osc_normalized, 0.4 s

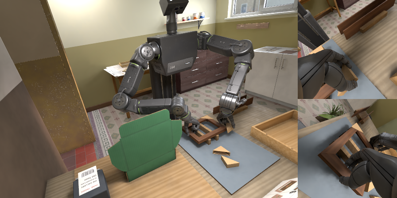R 373 -139 877, 16 -17 -97, 0 98 -17, 18, tips 13 24 104, 19 54 105, 4 55 105, -9 36 47, -18 35 43. L 450 71 883, 34 23 -91, 93 -21 30, 30, tips 12 -15 105, 20 -58 105, 5 -57 105, -8 -34 54, -17 -33 49. Base. Camera 909 -593 1442, -83 36 -43, 46 88 -13

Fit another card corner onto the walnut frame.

[0.000, 0.000, 0.000, 0.000, 0.000, 0.000, 0.92, 0.000, 0.000, 0.000, 0.000, 0.000, 0.000, 0.000, 0.000, 0.000, 0.000, 0.000, 0.000, 0.000, 0.000, 0.000, -0.005, -0.004, -0.027, -0.157, 0.155, -0.002, 0.33, 0.000, 0.000, 0.000, 0.000, 0.000, 0.000, 0.000, 0.000, 0.000, 0.000, 0.000, 0.000, 0.000, 0.000, 0.000, 0.000, 0.000, 0.000]
